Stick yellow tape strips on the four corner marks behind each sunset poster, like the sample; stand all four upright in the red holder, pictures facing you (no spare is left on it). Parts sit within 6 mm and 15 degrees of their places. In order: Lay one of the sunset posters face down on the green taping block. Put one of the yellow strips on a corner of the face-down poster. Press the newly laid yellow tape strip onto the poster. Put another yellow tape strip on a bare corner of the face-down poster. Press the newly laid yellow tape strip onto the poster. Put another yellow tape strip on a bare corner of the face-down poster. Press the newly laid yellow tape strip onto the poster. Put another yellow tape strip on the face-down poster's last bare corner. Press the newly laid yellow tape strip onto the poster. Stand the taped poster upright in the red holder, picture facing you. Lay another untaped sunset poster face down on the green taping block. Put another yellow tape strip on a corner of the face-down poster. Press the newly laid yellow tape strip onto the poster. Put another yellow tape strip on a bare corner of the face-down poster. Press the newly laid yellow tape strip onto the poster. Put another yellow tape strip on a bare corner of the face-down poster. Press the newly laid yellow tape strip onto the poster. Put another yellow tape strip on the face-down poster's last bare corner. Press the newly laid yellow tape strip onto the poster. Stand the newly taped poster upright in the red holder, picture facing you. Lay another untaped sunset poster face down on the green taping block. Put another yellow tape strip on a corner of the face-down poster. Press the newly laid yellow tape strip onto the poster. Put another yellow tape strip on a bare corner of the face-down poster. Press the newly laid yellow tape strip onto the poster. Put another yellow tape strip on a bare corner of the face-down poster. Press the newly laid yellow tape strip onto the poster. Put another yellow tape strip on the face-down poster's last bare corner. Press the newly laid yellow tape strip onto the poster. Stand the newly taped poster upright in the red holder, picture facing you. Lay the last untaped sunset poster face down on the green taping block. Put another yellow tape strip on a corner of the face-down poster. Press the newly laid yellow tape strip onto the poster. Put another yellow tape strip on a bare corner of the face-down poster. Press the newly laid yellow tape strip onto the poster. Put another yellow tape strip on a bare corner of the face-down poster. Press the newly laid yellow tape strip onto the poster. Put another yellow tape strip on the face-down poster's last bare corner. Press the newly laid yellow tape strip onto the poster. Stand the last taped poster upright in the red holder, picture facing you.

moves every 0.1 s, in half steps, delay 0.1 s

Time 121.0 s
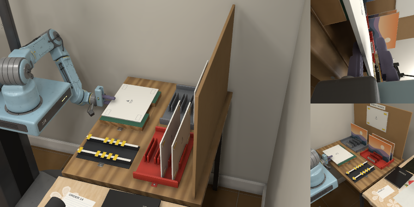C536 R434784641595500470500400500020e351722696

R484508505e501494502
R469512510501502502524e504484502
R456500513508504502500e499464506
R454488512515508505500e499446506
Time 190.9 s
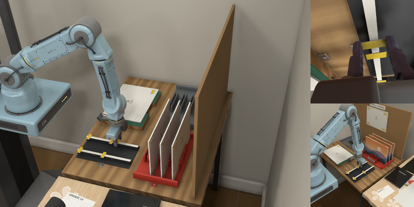C536 R444783572500600500470500405033e424653580

R517462532
R533470560
R542484578
R542496582
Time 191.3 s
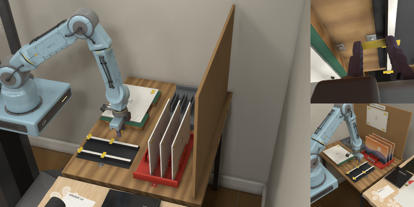C536 R450777584500600500470500405033e423649592

R546500584
R546500584
R545500583
R543500579
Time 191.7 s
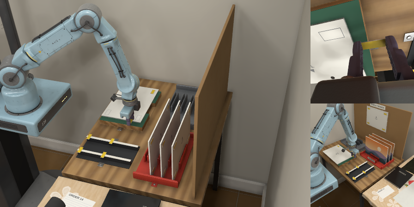C536 R462777604500600500469500405033e425653608

R534500566
R524500546502500499500
R512500523
hold
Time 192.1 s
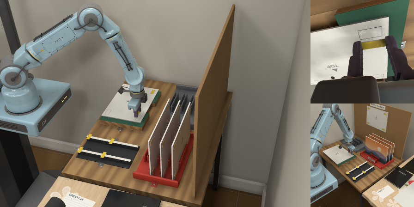C536 R466777613500600500469500405033e425655616

hold
R500500500
R500502500
R500512500
R500522500
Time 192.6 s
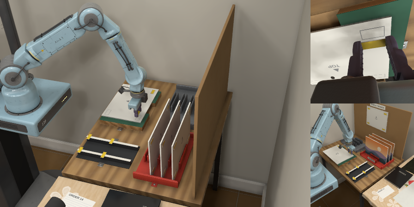C536 R466778613500600500470500405033e425656616

R500526500
R500520500
R500514500
R500506500500500500510
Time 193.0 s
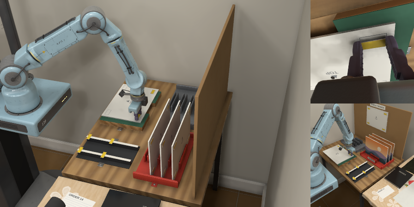C536 R466782613500600500470500405033e427659616

R500502500500500500505
hold
hold
R500498500500500500506
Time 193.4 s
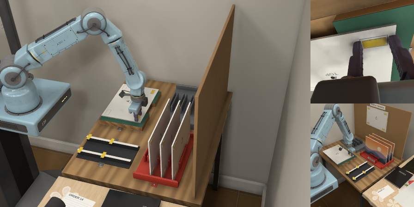C536 R466783613500600500469500405038e427660616

R500494500
R499490498
R494492480
R488498463
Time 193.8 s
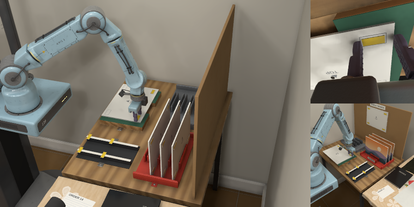C536 R465781611500600500470500405044e427658614

R491504470
R496508490
R500516500
R500520500
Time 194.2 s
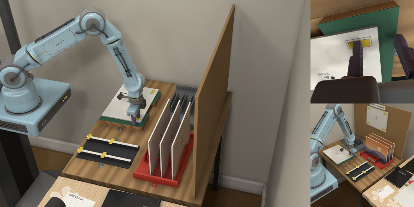C536 R464783607501600500470500405044e428659611

R500518500
hold
hold
R498494497
R493476488
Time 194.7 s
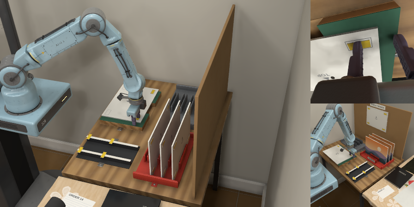C536 R464783607501600501470501405044e427658611

R471472462
R447480434
R437492419
R437498419
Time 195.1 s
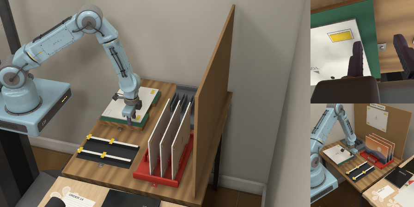C536 R454778595501600500469500405044e424651600

R436500417
R437500419
R447500434
R461500454
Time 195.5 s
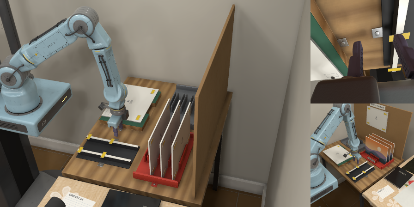C536 R442778579501600500470501405044e421648583

R481500477
hold
hold
hold
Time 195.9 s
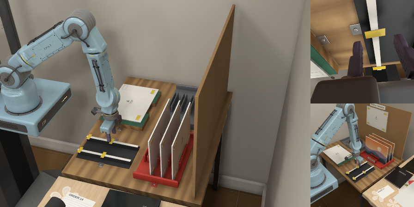C536 R439778575501600500470501405044e421647580

hold
R499516498
R496532498
R496534498
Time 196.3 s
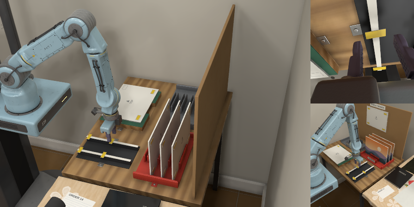C536 R438780575500600500470501405044e422650579

R497526499
R499514498
R498506497
hold
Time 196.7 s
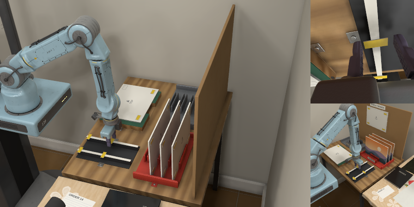C536 R438785575500600500470501405044e424654578

hold
R500498500498500501487
hold
hold
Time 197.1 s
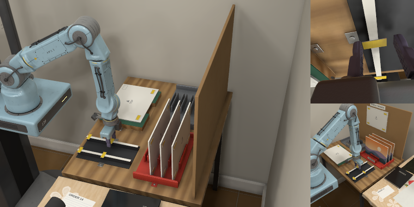C536 R438785574500600500470500405041e424653579

hold
R501498502502500499496
R500478504
R496460509
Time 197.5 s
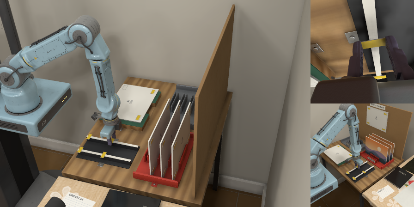C536 R438784574500600500469500405033e423652579

R492462543
R487476577
R484488598
R480496603
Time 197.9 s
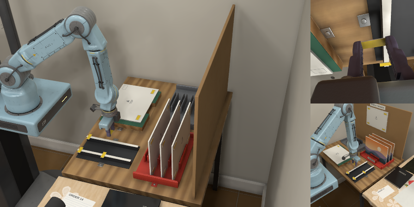C536 R436777586500600500469500405033e421646591

R481500602
R481500602
R481498602
R482498599
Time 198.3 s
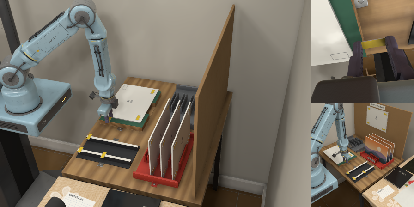C536 R431777609501600500469500405033e419645610

R483500582
R488502560
R495500529
hold
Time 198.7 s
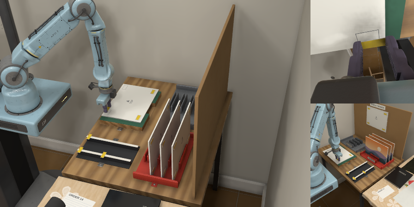C536 R428777625500600500469500405033e416645622

hold
hold
R498514501
R498524501
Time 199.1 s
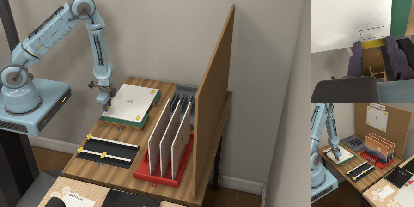C536 R428777625501600500470500405033e417646622

R500526500
R500522500
R500514500
R500506500500500500510
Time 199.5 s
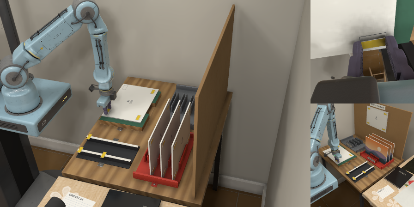C536 R428782625500600500469500405033e420650622

R500502500500500500505
hold
hold
R500500500500500500506
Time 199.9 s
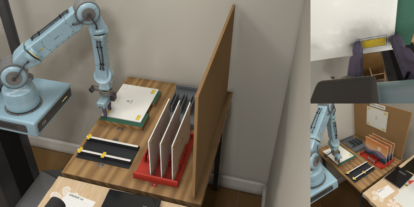C536 R428783625500600500469500405038e420650622

R500494500
R499490498
R494492480
R491498463
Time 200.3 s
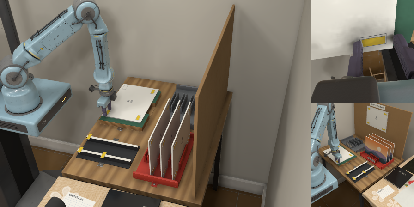C536 R428781624500600500469500405044e420649620

R492504472
R496508490
R500516500
R500520500
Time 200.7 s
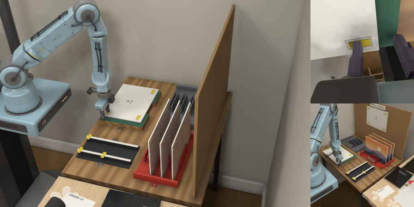C536 R426782620500600500469500405044e422650616

R500518500
hold
hold
R500496496
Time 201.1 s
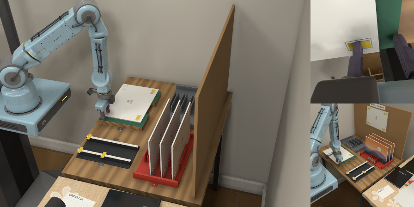C536 R426783620501600500469501405044e422650616

R500476486
R503472448
R508480412
R511494394
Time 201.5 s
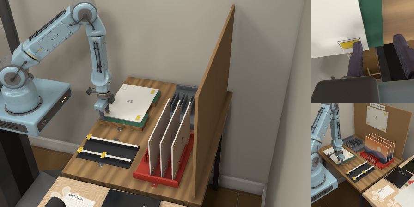C536 R427778609500600500469500405044e420646607

R508498393
R507500391
R510500392
R510500392
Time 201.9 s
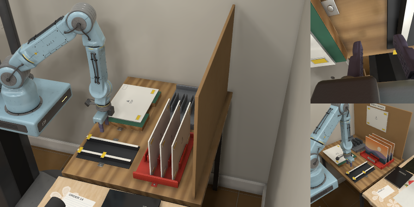C536 R429778585500600500469500405044e420646586

R508500393
R508500393
R508500396
R506500416
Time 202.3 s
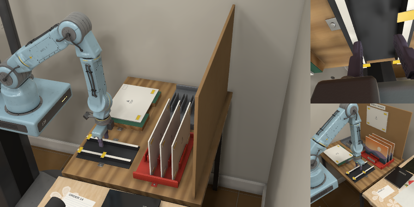C536 R431778562500600501469501405044e417647567

R504500439
R501500468
R501500490
hold
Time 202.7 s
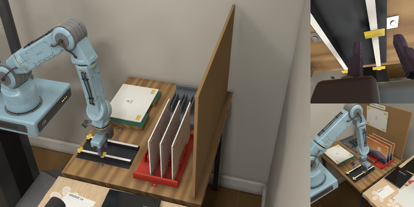C536 R432778553500600501469501405044e415648561

hold
R498516501
R496532500
R497534499
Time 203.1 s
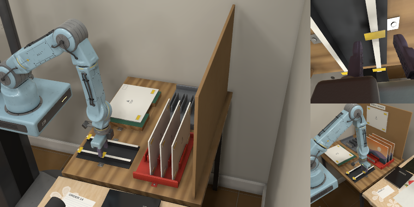C536 R431781554500600500469500405044e416651560

R497526499
R497514499
R499504498
hold
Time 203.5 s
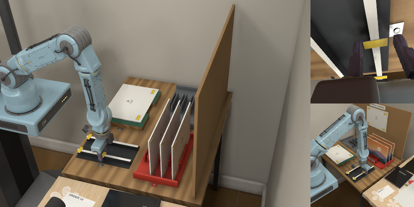C536 R431785553500600500469500405044e418654559

R500500500500500500487
hold
hold
hold
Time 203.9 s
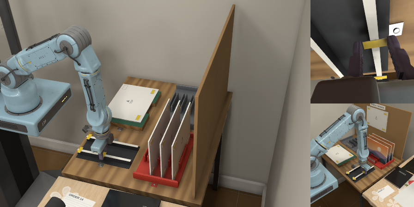C536 R431785553500600500469500405034e418654559

R501496502500500500496
R501476502
R500458512
R505462549
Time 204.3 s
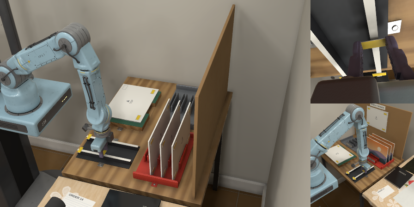C536 R431780554500600500469500405033e416649561

R510476583
R514490605
R513498607
R513500607
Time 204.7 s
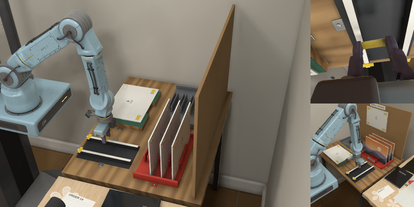C536 R434777575500600500469500405033e419646579

R513500607
R513500607
R513500610
R512500606
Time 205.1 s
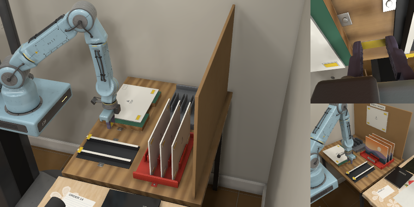C536 R436777599500600500469500405033e421646600

R513500607
R512500609
R512500609e480508603
R512500609
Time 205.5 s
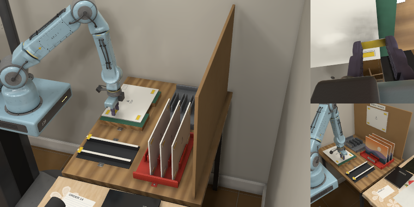C536 R439777622500600500469500405033e418647622

R513500607
R512498606
R512498609
R512500606
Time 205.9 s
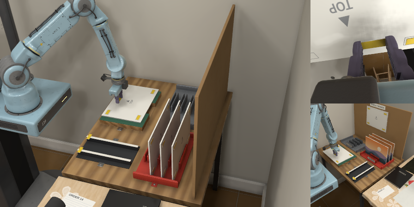C536 R442777646500600500469500405033e410650643

R512500606
R513500607
R513500603
R508500585
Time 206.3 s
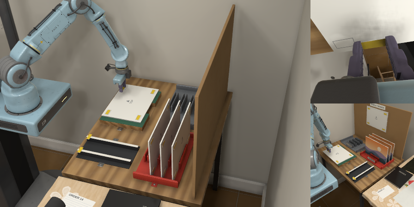C536 R445777669500600499469499405033e403657658

R506500562502498499500
R503500531
R502500511
hold
